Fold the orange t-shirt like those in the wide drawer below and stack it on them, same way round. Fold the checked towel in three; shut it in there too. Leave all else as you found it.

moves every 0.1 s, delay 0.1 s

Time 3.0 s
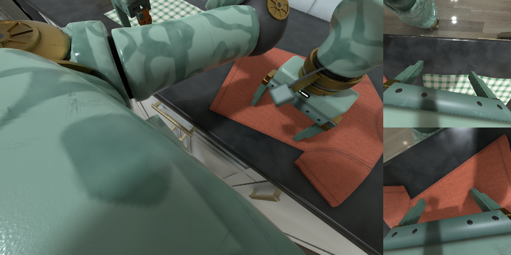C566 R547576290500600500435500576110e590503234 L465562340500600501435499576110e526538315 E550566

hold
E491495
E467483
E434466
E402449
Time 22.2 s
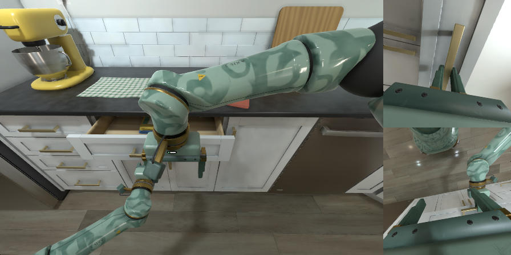C540 R489584303500600500400500500110e559513299 L457619347501500600501400500017e401607246 E500540

L501506469e494502479
L501505469e494501479
L501505469e494500480
L501505469e495500480
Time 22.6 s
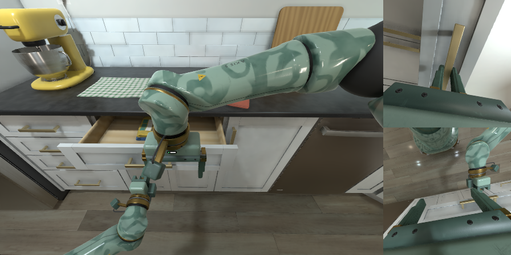C540 R489584303500600500400500500110e559513298 L457619334501500600500400500017e397607237 E500540

L501505469e495499480
L501505468e495499481
L502505470e496499482
L502505477e498499486
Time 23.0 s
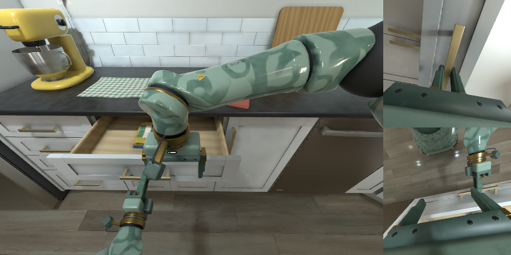C540 R489584303500600499400500500110e559513299 L456619321501500600500400500017e395606229 E500540

L502505484e499499490
L502505486e500499492
L502505487
L502504491
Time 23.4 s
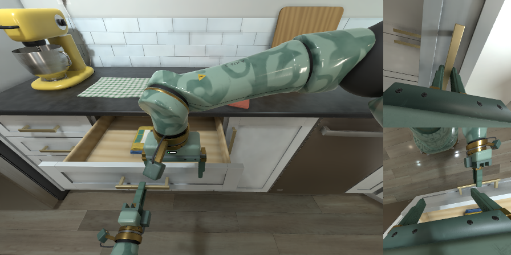C540 R489584303500600500400500500110e559513298 L456619315501499600500400499017e394606225 E500540

hold
hold
R491499517
R481498533
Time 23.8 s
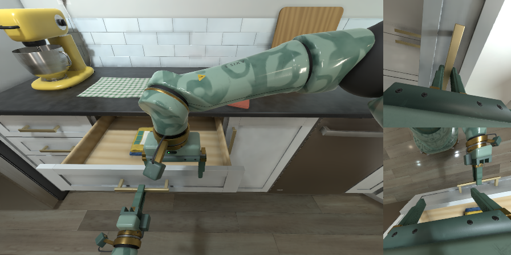C540 R488584304500600500400500500110e557513299 L456620313501499600500400499017e393606225 E500540

R478498539
R479498539
R479498539
R478498539 L502504498499500499500
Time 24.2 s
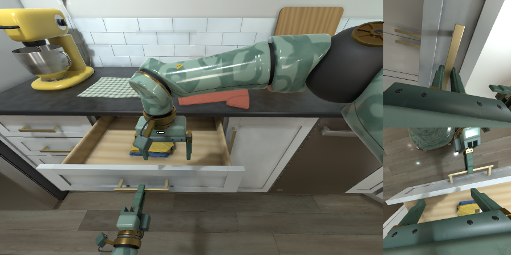C540 R479583321500600499400500500110e544517299 L456620313500500600500400500017e394606225 E500540

R479499539
R480499538
R484498529
R487497518502499500500e472522492
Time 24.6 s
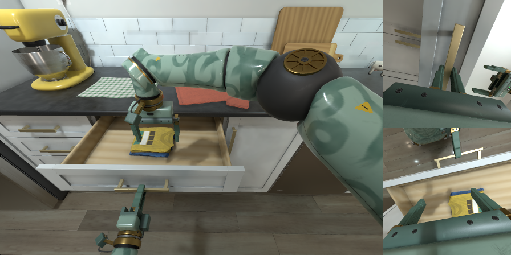C540 R470582337500600499400500500110e527524295 L456620313500499600501400499017e394606225 E500540

R492498513502500500500e480527495
R498501508e490524499
R501502503500501500500e498513500
hold
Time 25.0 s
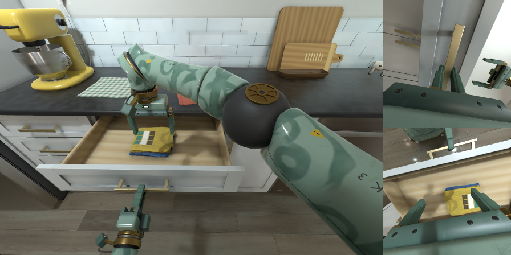C540 R467582341500600500400500500110e521533294 L456619313500499600501400499017e394606225 E500540

hold
L502504491498500499505
L502504483
L503504479
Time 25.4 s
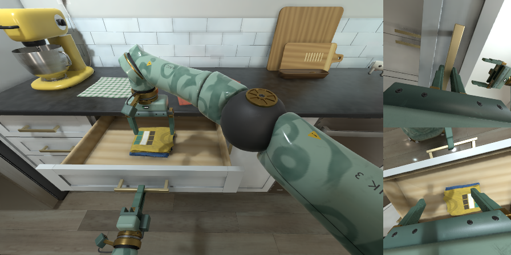C540 R467582341500600500400500500110e521533293 L456619311500500600500400500017e393606222 E500540

L503504479
L503504479498501499500
L503504479
L503504479
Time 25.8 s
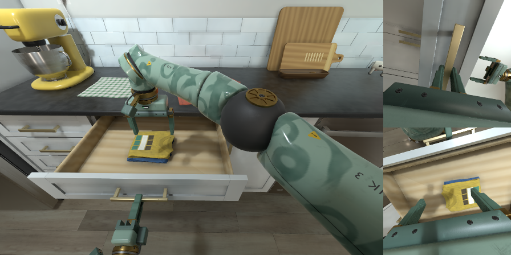C540 R467582341500600500400500500110e521533294 L456619303500500600500400500017e392604217 E500540

L503504479
L503504480
L504504481e497496493
L504504487e497498497
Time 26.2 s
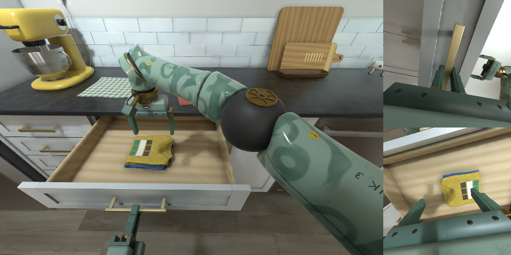C540 R467582341500600500400500500110e521533294 L456620294500500600500400500017e391603213 E500540

hold
hold
hold
L504503494
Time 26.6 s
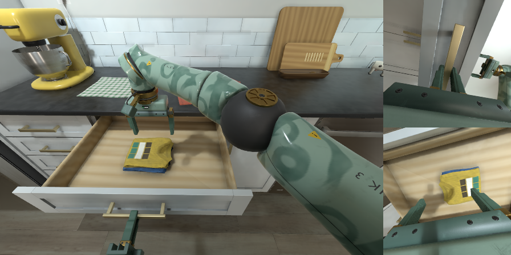C540 R467582341500600500400500500110e521533294 L456619293500500600500400500017e391603213 E500540

L504503489498502498500
L504503486
L505503485
L505503486
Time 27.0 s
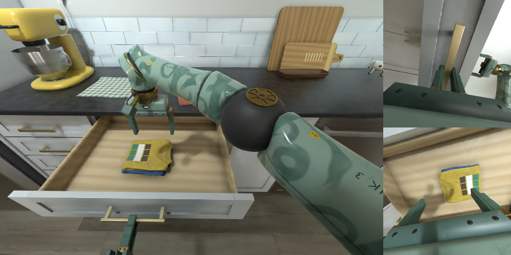C540 R467582341500600500400500500110e521533294 L456619289500500600500400500017e391601210 E500540

L505503487
L505503486
L505503487497502498500
L505503491
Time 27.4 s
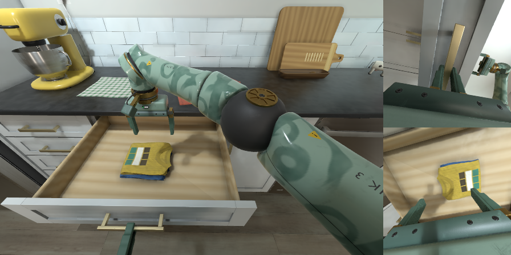C540 R467582341500600500400500500110e521533294 L456619284500500600500400500017e390600208 E500540

L505503495
hold
hold
R509497496 L506503511
R516494492 L506503525
